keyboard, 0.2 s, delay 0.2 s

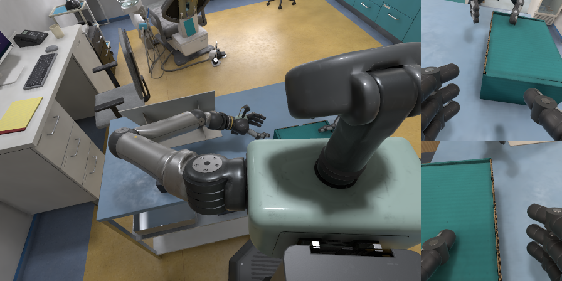R 374 802 689, -88 47 -10, -12 0 99, 76, tips 0 -48 145, 23 45 146, 0 45 147, -23 46 146. L 129 776 653, 89 44 10, 16 -8 -98, 69, tips 0 44 145, 23 -42 147, 0 -43 147, -23 -43 147. Base. Camera 893, -10 78 61, 99 13 0

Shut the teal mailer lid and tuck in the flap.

R> r1 x1 thumb 0 -3 1 index 0 2 0 middle 0 2 0 L> a2 r1 s1 i1 e1
